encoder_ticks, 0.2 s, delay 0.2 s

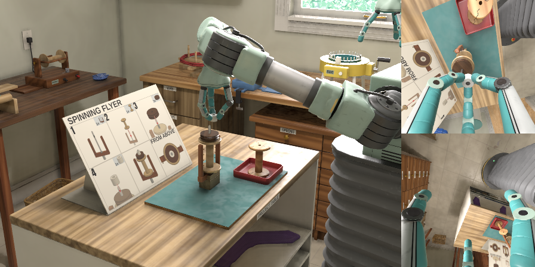R joints 7 126 17 105 -92 125 68, 305 -424 413, 0 0 -100, 0 100 0, 142, tips 0 -82 147, 71 41 147, -71 41 147. L joints 116 30 -110 84 -100 105 -141, 546 181 247, -1 0 -100, -92 -39 1, 16, tips 0 15 146, 14 -7 146, -14 -8 146. Torso joints 409. Base. Camera -394 1289 745, 62 -70 -36, -75 -67 0
2122,3486,2245,3239,1002,3474,2827,142,0,-82,147,71,41,147,-71,41,147,3370,2390,795,3003,915,3242,443,16,0,15,146,14,-7,146,-14,-8,146,409,0,0,2048

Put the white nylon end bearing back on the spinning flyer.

2123,3486,2245,3240,1002,3475,2827,142,0,-82,147,71,41,147,-71,41,147,3355,2373,790,2962,912,3234,422,1,0,6,142,2,-2,140,-2,-1,139,409,0,0,2048
